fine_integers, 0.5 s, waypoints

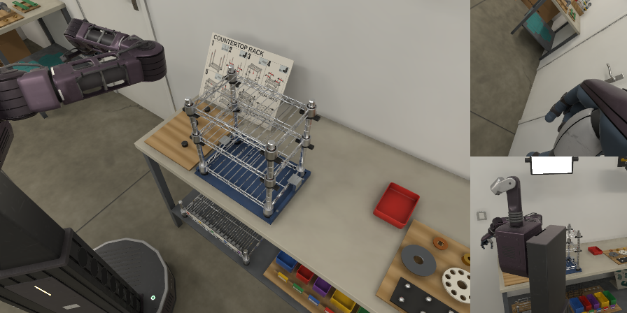R 455 -235 345, 6 -17 -98, 91 42 -1, 25, tips 13 14 104, 13 66 105, 5 37 63, -8 34 55, -17 33 50. Base. Camera -552 -565 934, 64 -8 -76, -19 -98 -6
45498,-23477,34510,16126,25207,-1602,2483,1269,1362,10443,1266,6557,10523,501,3654,6282,-787,3394,5524,-1747,3265,4975,0,0,0

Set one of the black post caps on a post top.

40881,-32380,20976,23243,19660,-1355,2521,1261,1353,10441,1245,6522,10530,561,3698,6257,-789,3397,5572,-1733,3267,4987,4,-5,0
